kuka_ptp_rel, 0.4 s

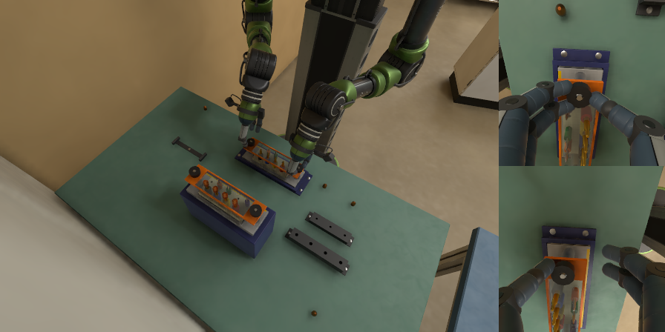R joints -34 -16 123 -17 -71 -154, 377 -59 83, 0 1 -100, -99 -14 0, 54, tips 0 -40 146, 12 31 147, -12 31 146. L joints -18 -17 124 -11 -68 -164, 403 134 81, 0 0 -100, 100 -5 0, 15, tips 0 16 144, 12 -19 145, -12 -14 146. Torso joints 731. Base. Camera 825 255 763, -43 -31 -85, -56 83 -2

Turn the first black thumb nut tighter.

R: PTP_REL {A1 -0.37, A2 4.98, A3 -4.09, A4 -0.23, A5 -0.93, A6 0.12}
R: GRIP(42.8)
R: SET_thumb({thumb_x 0.0, thumb_y 0.4, thumb_z -0.6})
L: PTP_REL {A1 -0.03, A2 0.07, A3 -0.07, A4 -0.02, A5 -0.02, A6 0.01}
L: GRIP(0.3)
